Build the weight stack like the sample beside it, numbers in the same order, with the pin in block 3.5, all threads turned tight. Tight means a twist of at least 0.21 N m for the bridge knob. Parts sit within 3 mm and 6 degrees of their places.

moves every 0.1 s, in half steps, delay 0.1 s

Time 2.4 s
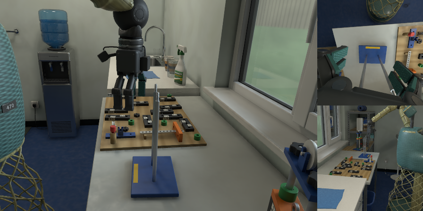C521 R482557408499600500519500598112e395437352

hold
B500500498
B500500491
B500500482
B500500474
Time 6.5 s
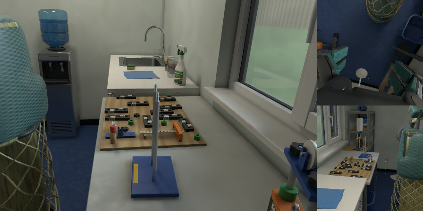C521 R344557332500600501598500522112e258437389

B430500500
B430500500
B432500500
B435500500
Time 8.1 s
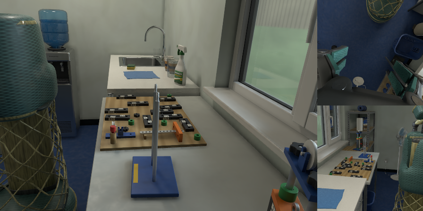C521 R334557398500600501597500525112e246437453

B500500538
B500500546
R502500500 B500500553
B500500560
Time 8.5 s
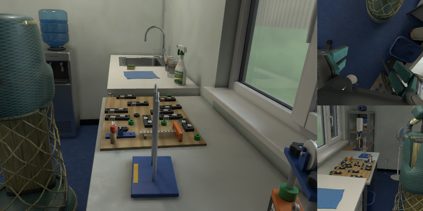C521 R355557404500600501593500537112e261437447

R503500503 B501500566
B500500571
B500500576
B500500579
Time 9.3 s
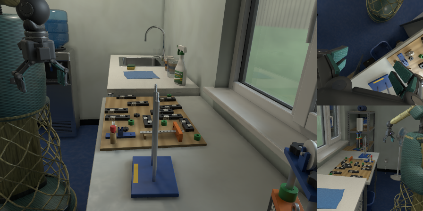C521 R416557442499600500567500574112e313437438

B500500580
B500500577
B500500573
B500500568
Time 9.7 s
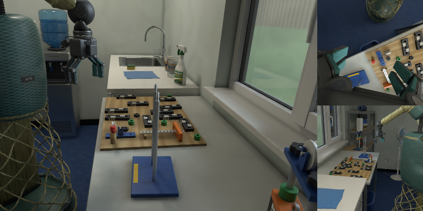C521 R439557471499600500548500588112e340437444

B500500561
R498498500 B500500554
B500500547
R499500498 B500500540
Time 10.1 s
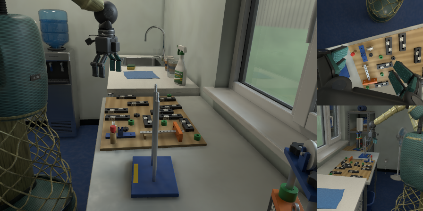C521 R451557494499600500532500595112e358437451

B500500531
B500500522
B500500513
R497498497
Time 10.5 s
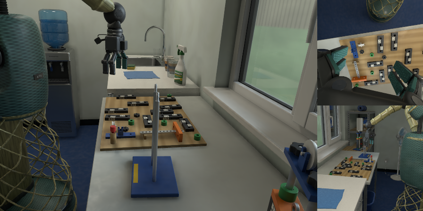C521 R455557505499600500526500597112e365437455

hold
hold
hold
hold
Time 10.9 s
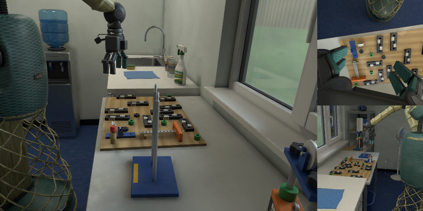C521 R455557505499600500525500597112e365437455

R512506519503508503460
R524516540509516506460
R539526562513522507460
R546530574514526509460e566532525
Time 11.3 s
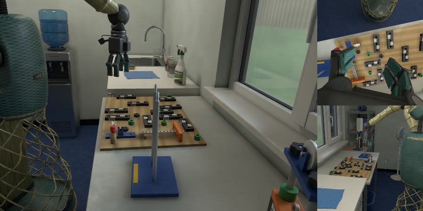C521 R460560512496600506535496593068e372440458

R549530579518530510478e570538524
R551532582518532510500e570540524
R551532582518532510500
R551534584518532510500
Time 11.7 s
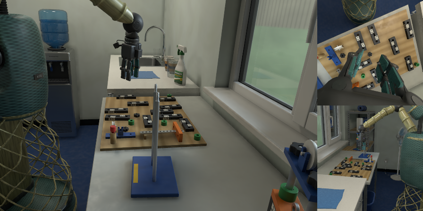C521 R470566529491598519556489582046e387448465

R551534584519532508500
R551532584519532508500
R551530582521532509500e557552519
R553532582521532509500e555554519
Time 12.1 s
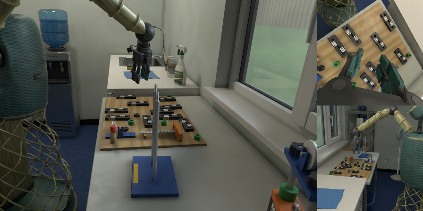C521 R481573548489593534575485565046e400458472

R551532580518532510500e552554522
R551532584518532510500
R551532584519532508500
R551532582519532508500
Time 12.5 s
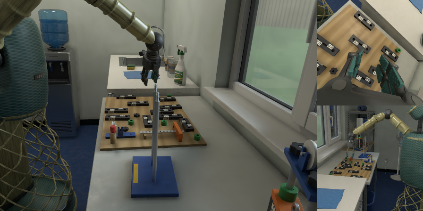C521 R492580565492587548589485543046e411470478

R553532580519532508500
R553532582519532508500
R553532582519534508500
R553530582519534508500e538562529
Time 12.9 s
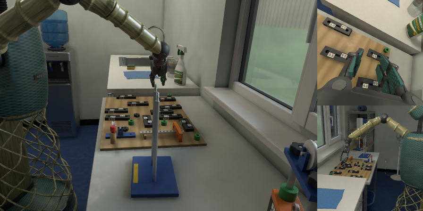C521 R503587583498580560597488519046e420481487

R553530582520532511500e536564531
R551532580520532511500e533562534
R551532580519532508500e530562538
R546528574517530508500e524558536
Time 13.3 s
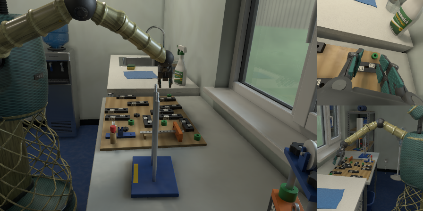C521 R514594601506572569600496495046e427495495

R538522558513524505500
R528516539510518502500
R514506520506510501500
hold
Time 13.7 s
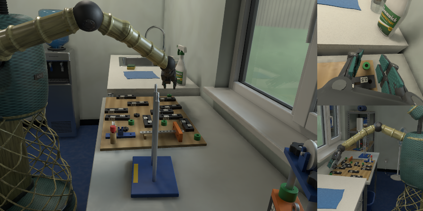C521 R520598610513567573598500482046e430503501

hold
R500500498
hold
hold
hold
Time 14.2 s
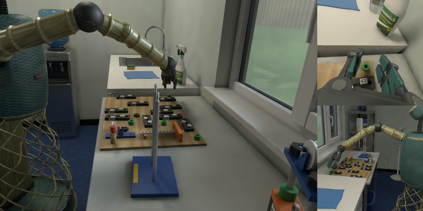C521 R520598610513567573598500482046e430503500

R501522506
R501544513
R503556515
R504550511
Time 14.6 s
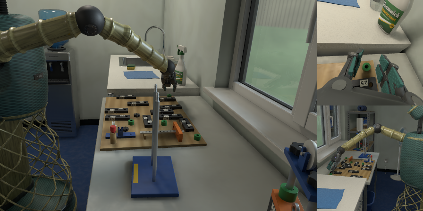C521 R521605612513567573598500482046e432508502

R502542511
R500534508
R499522506
hold
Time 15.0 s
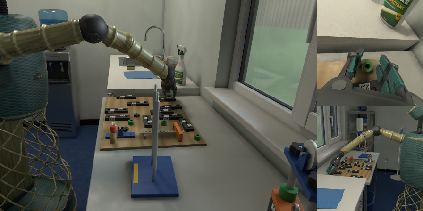C521 R521613614513567573598500482046e433514504

hold
R500498500500500500470
hold
hold
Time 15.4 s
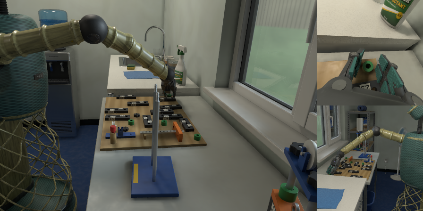C521 R521613614513567573598500482027e433514504

hold
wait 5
R500500502
hold
hold
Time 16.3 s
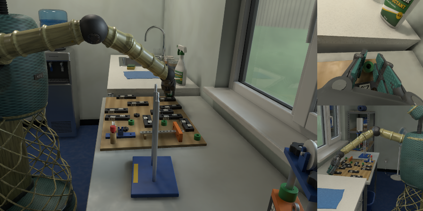C521 R521613614513567573598500482027e433514504

hold
R498474500
R499448498
R495422485498502500500
R491414469500506500500
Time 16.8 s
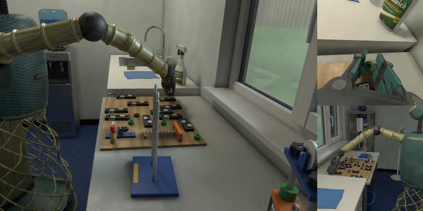C521 R521606613514567573598500481027e431506503

R485424441500510500500e474424445
R478446417500514500500e471432419
R476462400500516500500e469436413
R474468391500516502500
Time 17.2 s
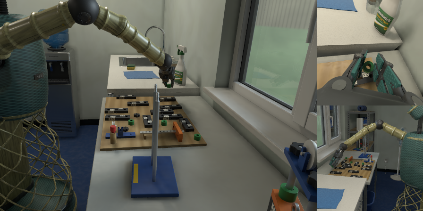C521 R517591599521567571596499472027e425491488

R472468391500518502500
R472470391500518500500
R472472389500518500500
R472472391500518502500
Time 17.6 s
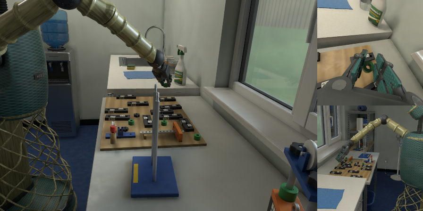C521 R512585575531567568591499460027e415479469

R472470391500518502500
R472470391500518502500
R472470391500518500500
R472472391500518500500
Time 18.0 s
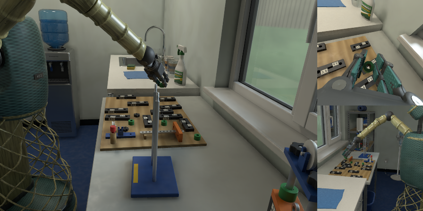C521 R506578552539566563585500447027e403469453

R471470393498520501500
R472470391498520501500
R472470391500518502500
R470470390500518500500
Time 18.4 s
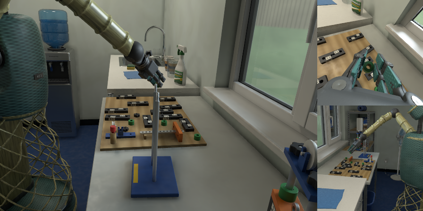C521 R499572528548567557576500436027e388461440

R470470388500518500500e427470452
R470470390498520501500e425470460
R472470391498520501500e425468468
R474470389498518500500e428468475
